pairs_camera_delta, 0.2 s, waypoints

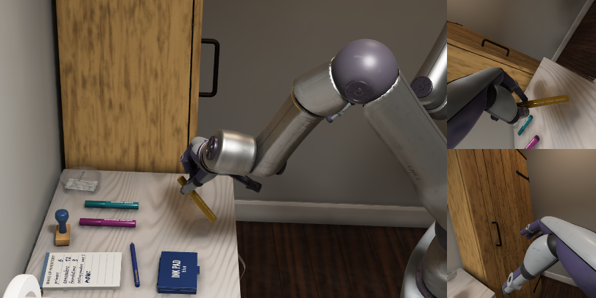R 232 -123 1548, -86 38 33, -14 -82 56, 106, tips 16 -12 136, 28 115 137, 5 116 138, -18 116 134. L -74 72 1421, -52 61 59, -11 64 -76, 0, tips 15 -37 137, 23 -63 138, 5 -33 84, -11 -28 75. Camera 843, 6 -88 -47

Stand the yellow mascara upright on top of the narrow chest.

R: position x=+0 y=+0 z=+0 | L: position x=+4 y=-21 z=+29 rotation rx=+3.1 ry=-3.2 rz=+8.0 thumb thumb_x=+1 thumb_y=-10 thumb_z=-3 index index_x=-1 index_y=+9 index_z=-4 middle middle_x=+0 middle_y=+1 middle_z=-3 ring ring_x=+0 ring_y=+0 ring_z=-3
